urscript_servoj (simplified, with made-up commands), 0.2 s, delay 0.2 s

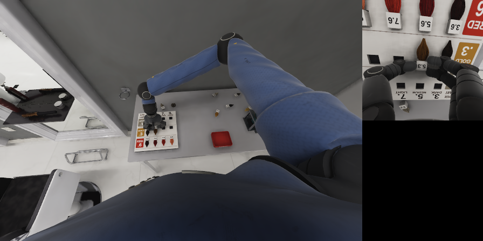R joints 81 10 -113 105 -65 -16 96, 571 114 851, 1 6 -100, 5 100 6, 20, tips 0 -24 158, 15 18 160, -15 18 160. Torso joints 861. Base. Head -9 59. Camera 125 -13 1661, 51 -8 -86, -15 -99 0
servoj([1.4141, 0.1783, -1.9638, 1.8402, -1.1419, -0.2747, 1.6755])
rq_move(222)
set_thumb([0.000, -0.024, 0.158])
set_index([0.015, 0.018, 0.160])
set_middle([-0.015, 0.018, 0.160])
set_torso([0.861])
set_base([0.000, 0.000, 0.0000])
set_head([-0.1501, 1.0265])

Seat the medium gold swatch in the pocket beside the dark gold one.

servoj([1.4047, 0.1813, -1.9729, 1.8311, -1.1199, -0.2831, 1.6508])
rq_move(247)
set_thumb([0.000, -0.021, 0.157])
set_index([0.015, 0.016, 0.159])
set_middle([-0.015, 0.016, 0.159])
set_base([0.000, 0.000, -0.0004])
set_head([-0.1479, 1.0244])
